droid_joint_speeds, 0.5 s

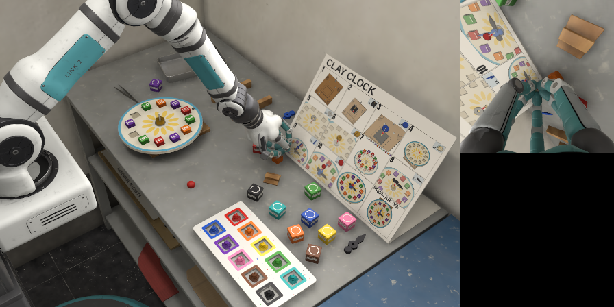R joints 1 50 104 -135 11 40, 711 -44 830, 55 -14 -82, 0 99 -17, 8, tips 0 -12 147, 11 -4 147, 7 10 146, -7 10 146, -11 -4 147. Torso joints 718. Base. Camera -1 -877 1838, 39 61 -69, 82 -57 -3

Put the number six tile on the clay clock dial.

[0.00, 0.08, -0.06, -0.09, 0.02, 0.10, 0.96, 0.000, -0.003, 0.003, 0.006, -0.002, 0.004, 0.003, 0.003, 0.002, -0.003, 0.005, 0.005, -0.006, -0.001, 0.003, 0.000, 0.000, 0.000, 0.000]
